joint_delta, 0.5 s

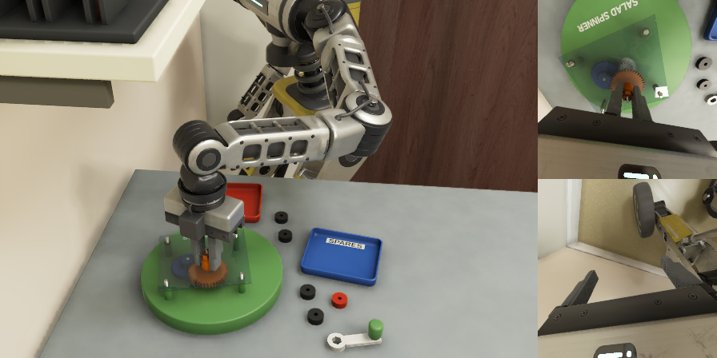R joints -42 9 -1 83 9 -41 0, 42 -272 459, 0 0 -100, 0 100 0, 110. L joints 58 68 -45 74 -105 100 37, 448 512 915, 0 -1 -100, -61 80 -1, 16. Torso joints 376. Base. Camera 660 1136 1532, -37 -73 -58, -89 45 0

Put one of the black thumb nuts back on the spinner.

L505497498498496507501522
